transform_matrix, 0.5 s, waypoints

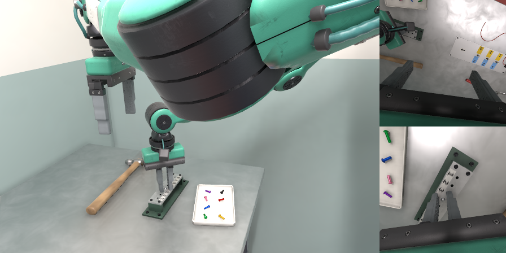R 636 -195 48, -1 0 -100, 87 50 -1, 15. L 661 -6 321, 0 0 -100, 0 100 0, 110. Camera 406 511 505, 20 -92 -35, -98 -20 -3
right matrix: -0.499 0.867 -0.005 0.636 0.867 0.499 -0.002 -0.195 0.001 -0.005 -1.000 0.048; gripper: 0.015
left matrix: -1.000 0.000 -0.003 0.661 0.000 1.000 0.002 -0.006 0.003 0.002 -1.000 0.321; gripper: 0.110

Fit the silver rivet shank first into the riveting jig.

right matrix: -0.496 0.868 -0.008 0.638 0.869 0.496 -0.003 -0.195 0.002 -0.009 -1.000 0.056
left matrix: -1.000 0.000 -0.001 0.661 0.000 1.000 0.001 -0.006 0.001 0.001 -1.000 0.321
